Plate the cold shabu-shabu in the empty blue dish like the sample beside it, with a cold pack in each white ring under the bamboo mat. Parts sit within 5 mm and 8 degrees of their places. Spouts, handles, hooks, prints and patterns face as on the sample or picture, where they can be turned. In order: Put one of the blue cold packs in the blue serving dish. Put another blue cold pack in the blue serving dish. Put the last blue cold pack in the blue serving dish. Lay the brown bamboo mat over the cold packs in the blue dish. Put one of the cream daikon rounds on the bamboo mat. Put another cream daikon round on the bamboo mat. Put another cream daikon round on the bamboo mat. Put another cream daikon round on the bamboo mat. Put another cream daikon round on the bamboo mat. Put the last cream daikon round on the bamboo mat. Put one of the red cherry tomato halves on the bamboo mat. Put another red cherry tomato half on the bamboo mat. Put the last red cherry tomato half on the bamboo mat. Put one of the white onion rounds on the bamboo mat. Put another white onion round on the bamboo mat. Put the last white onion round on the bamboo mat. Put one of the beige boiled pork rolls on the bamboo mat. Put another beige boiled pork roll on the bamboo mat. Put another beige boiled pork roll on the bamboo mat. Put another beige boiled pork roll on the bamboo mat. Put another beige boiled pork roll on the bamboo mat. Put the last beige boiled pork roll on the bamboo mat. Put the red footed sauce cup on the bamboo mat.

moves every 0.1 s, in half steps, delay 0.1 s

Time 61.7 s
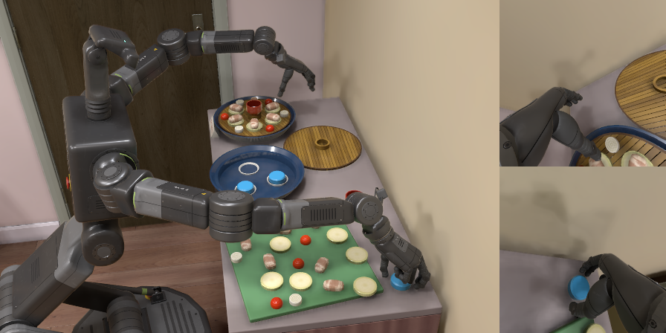C534 R585758497500600500591500458053t515513624i524581625m507581625r490540566l479539560e486698490 L535734695500600500405500469096t515512623i521394624m504394625r487393622l472396602e433690699

Rt500504500i500499500m500499500
Rt500508499i499499500m500498499r500500497l500501498
Rt501512498i499497499m499497498l501500497
R497488501t501510499m499495499r500500497l501501497
R497474501t500510499i500493499m500493499r500500497l501501497
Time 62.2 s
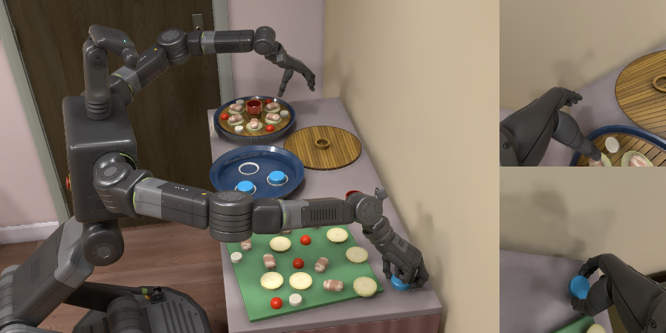C534 R585758497500600500591500458044t515518624i523578625m506578625r490540563l479539557e486698490 L535734695500600500405500469096t515512623i521394624m504394625r487393622l472396602e433690699

R497466501r500500497
R495466502r500500497l500500498
R497474501r500500497l500500498
R497486501
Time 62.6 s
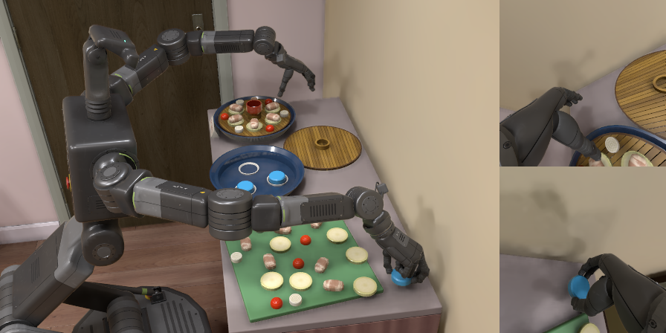C534 R585752497500600500591500458044t515517624i524576625m507577625r490540560l479540554e485696490 L535734695500600500405500469096t515512623i521394624m504394625r487393622l472396602e433690699

Rt501512498i499495500r500501497l500501498
hold
hold
Rt501511498r499501499l500501499
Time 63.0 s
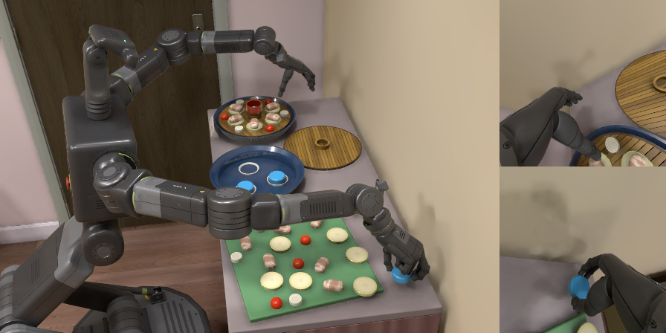C534 R585752497500600500591500458044t515518624i524576626m507577625r490541557l479541552e485695490 L535734695500600500405500469096t515512623i521394624m504394625r487393622l472396602e433690699

hold
hold
R492480507r500501499l500500499
R484466519500496500500
R466462546500492500500e484474483
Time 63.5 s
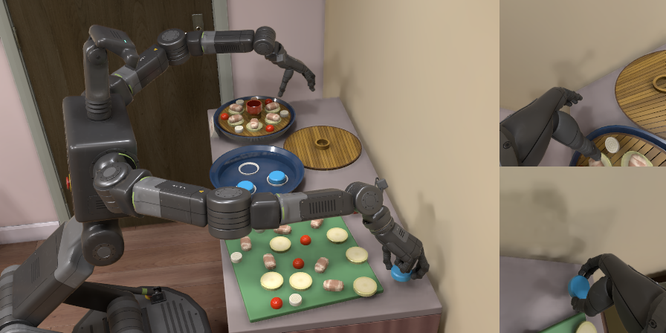C534 R584749498500600500591500458044t515518624i524576626m507577625r490542556l478542551e485695489 L535734695500600500405500469096t515512623i521394624m504394625r487393622l472396602e433690699

R447468570500488500500e479470476
R436476584500484500500
R431484589500484500500
R428496591500484500500
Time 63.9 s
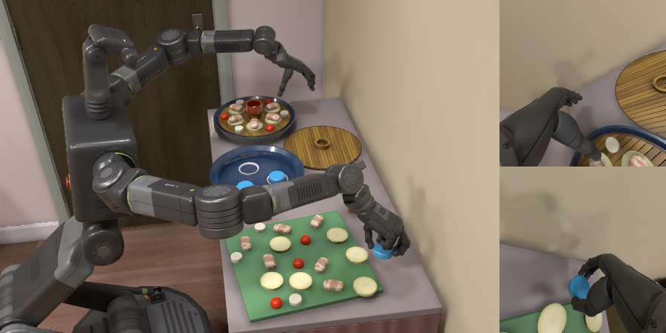C534 R572744515500600500595500468044t515518624i524576626m507577625r490543556l478542551e479689483 L534733695500600500405500469096t515512623i521394624m504394625r487393622l472396602e433690699

R430498590500484500500
R430498590501482503500
R431496593501482503500e499484506
R429496592500484500500e504482513
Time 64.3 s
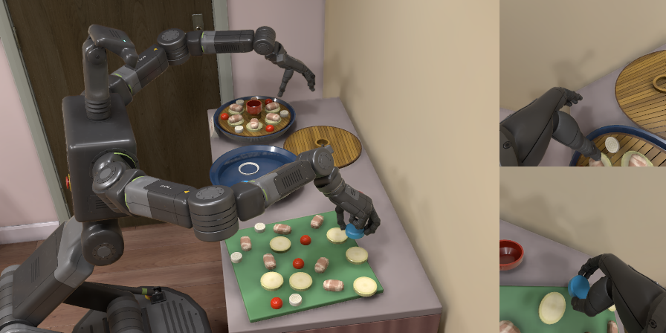C534 R559744531500600500598500478044t515518624i524576626m507577625r490543556l478542551e478688481 L535734695500600500405500469096t515512623i521394624m504394625r487393622l472396602e433690699

R429498592500484500500e509486518
R430496590502484501500e512486521
R431496589501484503500e516484530
R430496590500482500500e518482536
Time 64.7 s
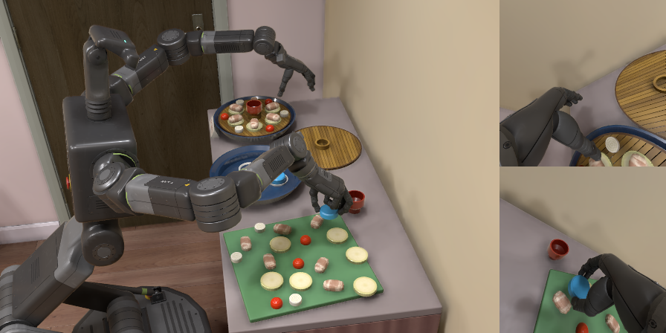C534 R543744553500600500600500491044t515518624i524576626m507577625r490543556l478542551e479684486 L534733695500600500405500469096t515512623i521394624m504394625r487393622l472396602e433690699

R432498591500482500500
R432498591502484501500
R430498590501484503500
R430498590500484500500
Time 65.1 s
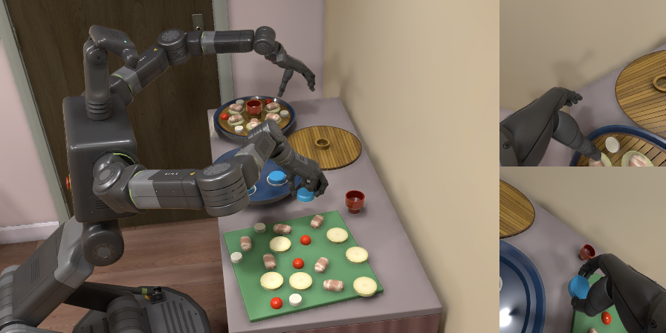C534 R529744572500600500600500504044t515518624i524576626m507577625r490543556l478542551e484680495 L535734695500600500405500469096t515512623i521394624m504394625r487393622l472396602e433690699

R430498590500482500500e522478564
R431498589500482500500e519476570
R430496590502484501500
R431498589502484501500
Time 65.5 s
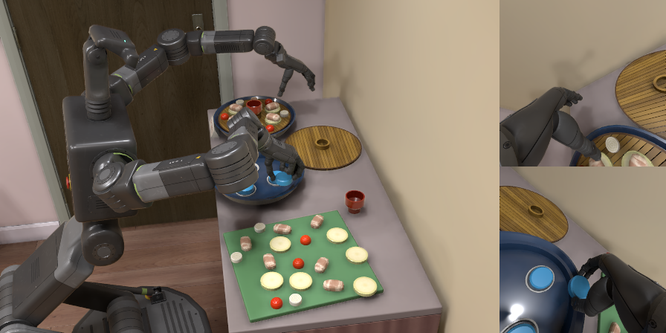C534 R515744591500600500599500516044t515518624i524576626m507577625r490543556l478542551e488676510 L534734695500600500405500469096t515512623i521394624m504394625r487393622l472396602e433690699

R431500589500484500500
R431502589500484500500
R432508587500484500500
R438522579502484501500e505504585
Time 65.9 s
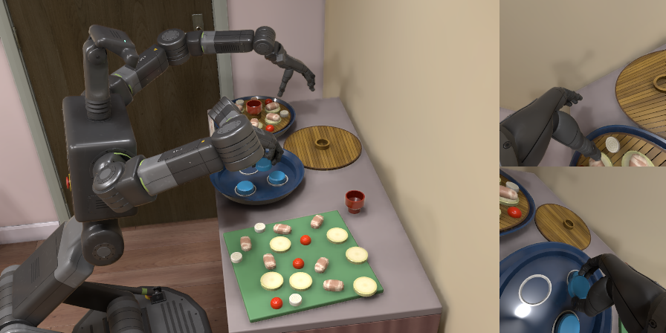C534 R502744608500600500597500526044t515518624i524576626m507577625r490543556l478542551e490674523 L534734695500600500405500469096t515512623i521394624m504394625r487393622l472396602e433690699

R445536569502486501500e502510581
R465544543500492500500e505520556
R480542521500496500500
R493530505502498501500
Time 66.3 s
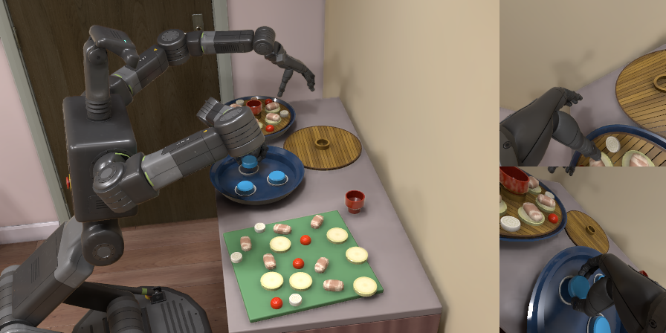C534 R492754621500600499594501534044t515518624i524576626m507577625r490543556l478542551e491678541 L534734696500600500405500469096t515512623i521394624m504394625r487393622l472396602e433691699

R498514499
R497506496
hold
R498498499
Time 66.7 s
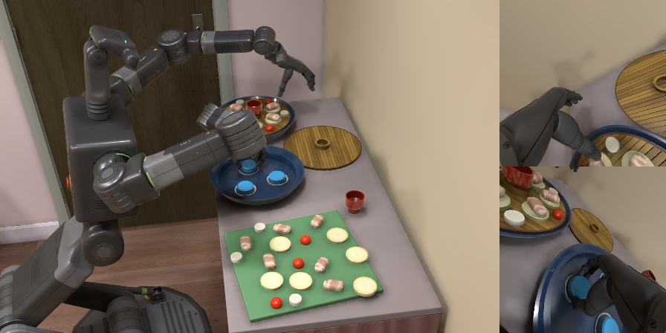C534 R492756621499600500594501534044t515518624i524576626m507577625r490543556l478542551e492679541 L534734695500600500405500469096t515512623i521394624m504394625r487393622l472396602e433690699

Rt500511499r500501500
hold
hold
hold
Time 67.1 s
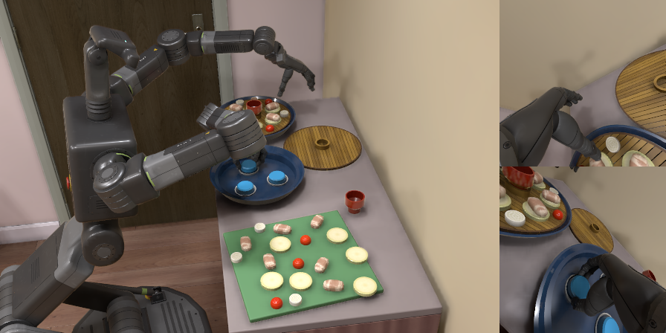C534 R492756621499600500594501534044t515518625i524576626m507577625r490543556l478542551e492679541 L534734695500600500405500469096t515512623i521394624m504394625r487393622l472396602e433691699

hold
R501498494
hold
hold
hold
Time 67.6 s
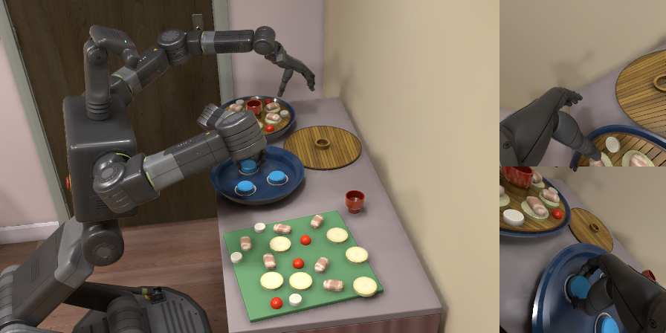C534 R492756621499600500594501534044t515518625i524576626m507577625r490543556l478542551e492679541 L534734695500600500405500469096t515512623i521394624m504394625r487393622l472396602e433691699

hold
Li501500500r500507501l500501501
Li502500500m501500500r500533498l502518507
Lm502500500r502561474l505549500
Li502500500r502555453l507563474
Lr504531452l505543454
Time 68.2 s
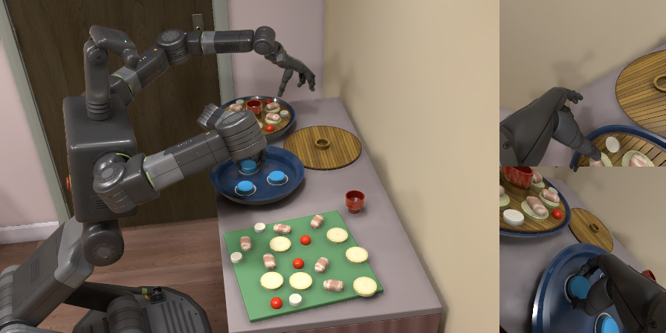C534 R492756621499600500594501534044t515518625i524576626m507577625r490543556l478542551e492679541 L534734695500600500405500469096t515512623i523395624m506394625r489453597l475446602e433691699

Lr502506472l503515461
Lr500501491l501500482
Lr500500495l501500493
Rt500506499i500497499m500497499 L500496491t500495501i500508501m500505500r500500496l501500496
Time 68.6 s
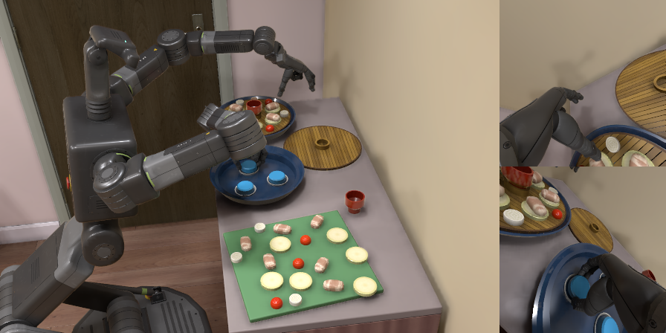C534 R492756621499600500594501534044t515518625i524576626m507577625r490543556l478542551e492679541 L534734695500600500405500469096t515512623i524395624m506394625r490460569l479461562e433691699

Rt500501500i500499500m500499500 L506498479t500490501i500514501m500511500
Rt500499500i500501500m500501500 L515498456500502500500t500489501i500514500m500512500
Rt500499500i500502500m500502500 L523500431t500487500i500511500m500512500
Rt500498500i500503500m500503500 L530500412500502500500t500489500i500505500m500511500
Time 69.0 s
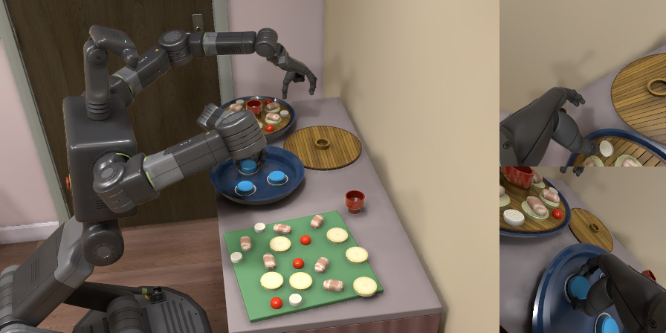C534 R492756621499600500594501534047t515516625i524577626m507578625r490543556l478542551e492679541 L537734689500600499405500470079t515502624i524410625m506405625r490460566l479461560e435690697

Rt500497500i500503500m500503500 L533504402500504500500t500494500i500504500m500505500
R499490497t500492500i500507500m500507500r500499502l500499501 L534510401i500501500m501500500
R499474497t500492500i500507500r500498506l501498505 L536516402t500495500i500503500m500501500r500500499l500500499e548504439
R501448489r500499504l501499504 L535522403501504498500t500498500i500501500m500502500r499500500l500500499e547504436
